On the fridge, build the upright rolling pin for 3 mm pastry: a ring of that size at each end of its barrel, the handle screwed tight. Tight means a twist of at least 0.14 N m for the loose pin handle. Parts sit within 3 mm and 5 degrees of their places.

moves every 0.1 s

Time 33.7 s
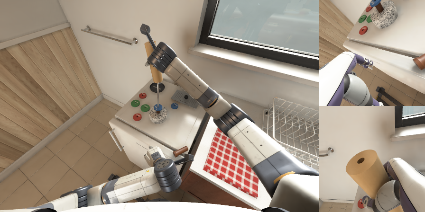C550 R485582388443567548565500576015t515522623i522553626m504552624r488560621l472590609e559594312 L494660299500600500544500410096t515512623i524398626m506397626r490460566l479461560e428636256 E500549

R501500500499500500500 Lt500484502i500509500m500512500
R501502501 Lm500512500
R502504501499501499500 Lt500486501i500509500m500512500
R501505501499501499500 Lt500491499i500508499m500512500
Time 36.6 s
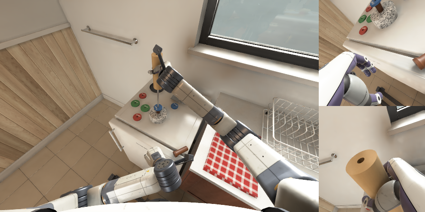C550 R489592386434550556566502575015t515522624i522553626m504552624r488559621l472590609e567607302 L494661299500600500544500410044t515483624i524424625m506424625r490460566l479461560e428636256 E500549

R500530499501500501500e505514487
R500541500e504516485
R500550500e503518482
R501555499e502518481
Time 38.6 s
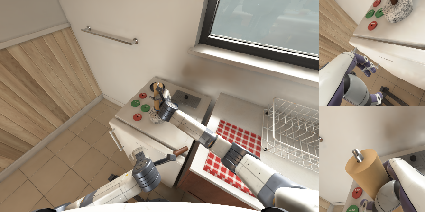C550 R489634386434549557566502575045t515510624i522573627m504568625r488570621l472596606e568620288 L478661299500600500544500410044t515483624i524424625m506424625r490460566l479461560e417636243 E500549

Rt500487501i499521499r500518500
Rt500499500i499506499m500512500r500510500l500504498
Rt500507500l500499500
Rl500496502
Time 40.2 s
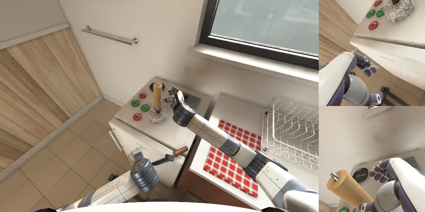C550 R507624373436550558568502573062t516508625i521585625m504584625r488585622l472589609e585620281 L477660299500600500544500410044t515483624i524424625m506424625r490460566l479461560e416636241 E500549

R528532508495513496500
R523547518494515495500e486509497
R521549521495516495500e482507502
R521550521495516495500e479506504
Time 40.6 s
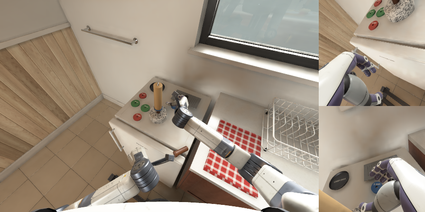C550 R516640379449557565580503560062t516508625i521585625m504584625r488585622l472589609e582622279 L477660299500600500544500410044t515483624i524424625m506424625r490460566l479461560e416636241 E500549

R520549520494516495500e475506505
R521548520494516495500e473504508
R520546519495515495500e471502510
R516539516496513496500e474500510
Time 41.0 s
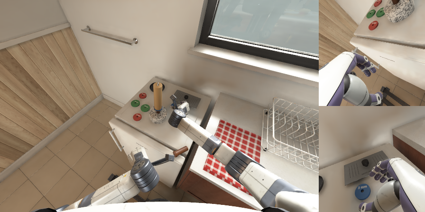C550 R525659387468564569591501541062t516508625i521585625m504584625r488585622l472589609e571624282 L477660299500600500544500410044t515483624i524424625m506424625r490460566l479461560e416636241 E500549

R512529512496509497500
R507516507498505498500
hold
R500500500500501500500
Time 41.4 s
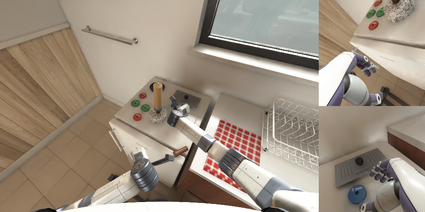C550 R528668390476567570594499534062t516508625i521585625m504584625r488585622l472589609e566624284 L477661299500600500544500410044t515483624i524424625m506424625r490460566l479461560e416636241 E500549

hold
hold
Ri499501500
Rt499496501i498506501m500489497r500494499
Rt499488500i496513500m501468479r500473489l502482501
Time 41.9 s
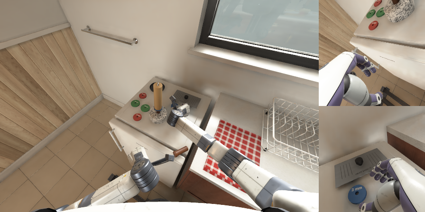C550 R528667390476568570594500533062t516508625i521586625m504584625r488585621l472589609e566624284 L477661299500600500544500410044t515483624i524424625m506424625r490460566l479461560e416635241 E500549

Rt500483499i496514499m502462461r502457465l506458487
Rt500484498i496514498m502474457r502465451l507453464
Rm501490472r502484459l504472453
Rl501492467
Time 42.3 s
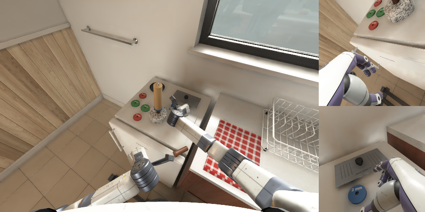C550 R528667390476568570594500533071t515489623i516605624m506544579r490540573l479538576e566624284 L477661299500600500544500410044t515483624i524424625m506424625r490460566l479461560e416635241 E500549

Rm500500496l500500484
Rm500500498r500500498
hold
Rr500500499l500500499
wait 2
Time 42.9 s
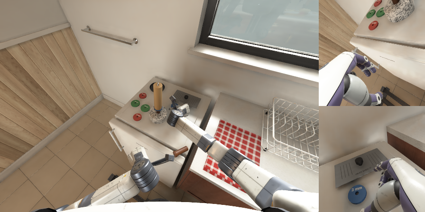C550 R528667390476568570594500533072t515488623i515606624m506544575r490540566l478539560e566624284 L477661299500600500544500410044t515483624i524424625m506424625r490460566l479461560e416635241 E500549

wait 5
Rt500506502i500494502
Rt500517502i500482502
hold
Ri500489500
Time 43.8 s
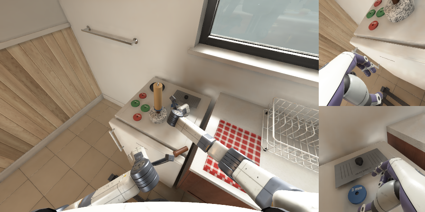C550 R528667390476568570594500533048t515503625i515588626m506544575r490540566l478539560e566624284 L477661299500600500544500410044t515483624i524424625m506424625r490460566l479461560e416635241 E500549

Rt500505499i500498499
Rt500502499i500499499
Rt500501500i500497500m500500499l501500499
Rt500501500i499500500
hold
R498505506i500501500
R496512513
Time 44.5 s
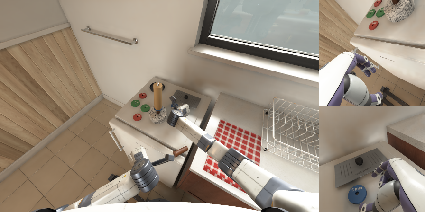C550 R528667390476568570594500533043t515507625i515587625m506544574r490540566l479539559e565624284 L477661299500600500544500410044t515483624i524424625m506424625r490460566l479461560e416635241 E500549

R494518519
R493520520
R493518519
R495515516
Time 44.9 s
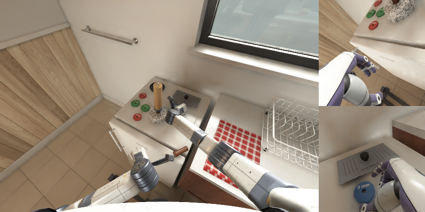C550 R525675399476567570594499533043t515507624i515587625m506544574r490540566l479539559e556620290 L477661299500600500544500410044t515483624i524424625m506424625r490460566l479461560e416636241 E500549

R497510509
R499504504
hold
hold
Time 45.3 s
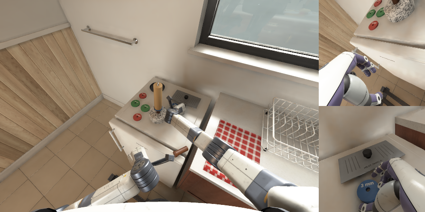C550 R525678401476567570594500533043t515507625i515587625m506544574r490540566l479539559e551618293 L477661299500600500544500410044t515483624i524424625m506424625r490460566l479461560e416636241 E500549

hold
Rt500508500i500490500
Rt500511500i500488500
Rt500511500i500488500
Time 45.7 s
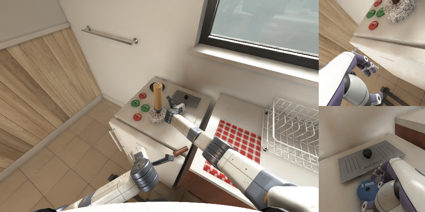C550 R525678401476567570594500533033t516513625i515579625m506544574r490540566l479539559e551618292 L477661299500600500544500410044t515483624i524424625m506424625r490460566l479461560e416635241 E500549

Rt499509500i500488500
Rt500501500i501496500
Rt500508499i501490498m500500498r500500498l500501498
Rt501515497i502485496m500500497r500500497l501500497
Rt500517497i501485497m500500497r500500497l501500497
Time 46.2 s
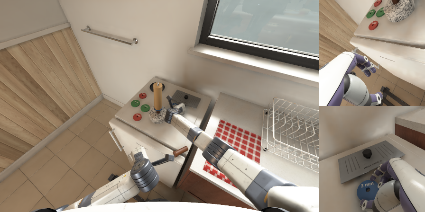C550 R525678401476567570594500533029t516515625i515575625m506544573r490540565l479539558e551618293 L477661299500600500544500410044t515483624i524424625m506424625r490460566l479461560e416635241 E500549

R500500500t501519496i502483496m500500497r500500497l501500497
R500499500i501482497m500500497r500500497
R501501500t499512498m500500497r500500497l500500498
R501499501t499513498i501486497m500500497r500500497l500500498
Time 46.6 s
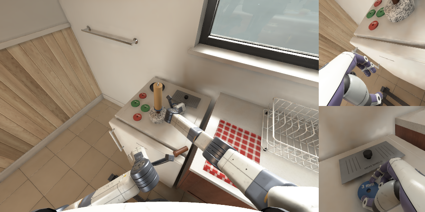C549 R524677401476567570594499533019t517522624i516569625m506544569r490540561l479539555e552619293 L477661299500600500544500410044t515483624i524424625m506424625r490460566l479461560e416636241 E500549

R501499500m500500497l500500498
R500497500m500500497r500501497l500501498
R500493500
R500485500m500501498l500501499
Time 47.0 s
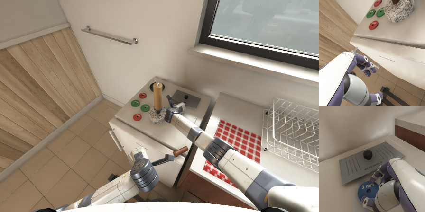C550 R524675401476568570594500533020t515521624i516568625m506544565r490540558l479540552e553619292 L477661299500600500544500410044t515483624i524424625m506424625r490460566l479461560e416636241 E500549

R500475499500497500500
R497462498500490501500t501514497r500501499l500501499e533502495
R495452496501484502500e544499494
R494445495502480502500e548495495
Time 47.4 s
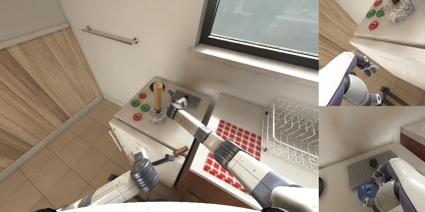C550 R524664401470567568591500540020t515521624i515568625m506545563r490541557l478541551e564619290 L477660299500600500544500410044t515483624i524424625m506424625r490460566l479461560e416635241 E500549

R493443494502478502500m500501499r499502499l500501500e546490497
R492441494501476502500e544484501
R491442495501476503500e541479504
R491442495501476503500e538474507
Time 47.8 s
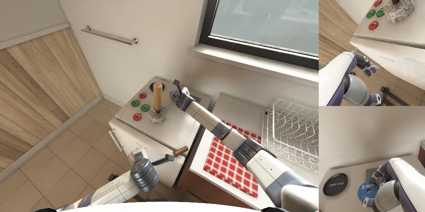C550 R520639397447565555573502568021t515521624i515568625m506545563r490543556l478542551e580614291 L477661299500600500544500410044t515483624i524424625m506424625r490460566l479461560e416635241 E500549

R492442495502476503500e536470510 L500500500
R492441496502476503500e533466512
R492442496501476503500e529463513
R491441496501476503500e524461514
